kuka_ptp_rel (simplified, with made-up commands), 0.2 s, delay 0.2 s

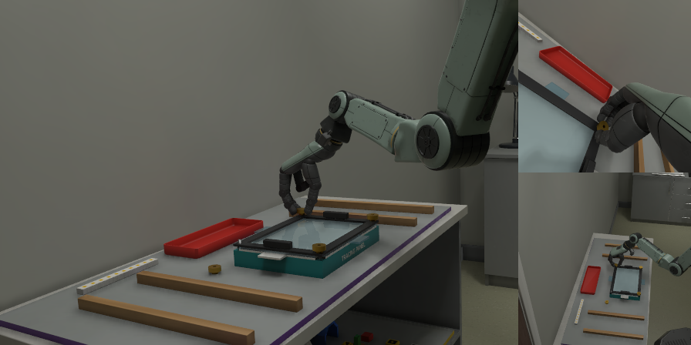R joints 56 20 85 20 -73 -35, 487 -463 79, 0 -1 -100, 93 -37 0, 16, tips 20 39 148, 31 73 149, 8 75 149, -13 52 67. Torso joints 692. Base. Camera 275 878 370, 22 -96 -15, -97 -22 -6

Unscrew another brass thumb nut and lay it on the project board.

PTP_REL {A1 1.17, A2 5.40, A3 -8.92, A4 5.28, A5 -6.29, A6 -16.73}
GRIP(0.9)
